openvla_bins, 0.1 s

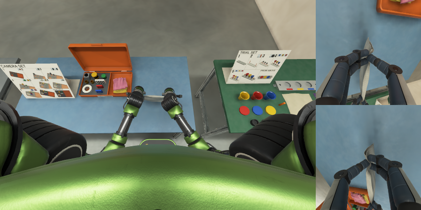R 75 -56 896, 2 10 99, -6 99 -10, 0, tips 0 -5 143, 12 7 145, -12 7 145. L -120 -68 901, 2 10 99, 2 -99 10, 0, tips 0 6 143, 12 -7 145, -12 -6 145. Base. Head 0 69. Camera 953, 0 -36 -93

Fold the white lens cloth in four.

128 127 128 128 128 128 0 128 128 128 128 128 128 128 128 128 128 128 128 128 128 128 0 128 128 128 128 128 128 128 128 128 128 128 128 128 128
